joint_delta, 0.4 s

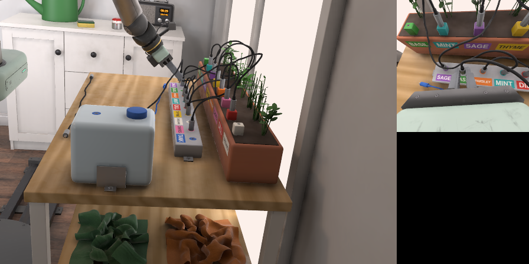R joints 21 50 48 115 -130 34 113, 633 160 93, 67 14 -73, 17 -98 -3, 13. Torso joints 516. Base. Camera 540 -1276 470, 12 92 -37, 99 -9 10

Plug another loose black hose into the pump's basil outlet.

R493537493479449515499488 B500500500
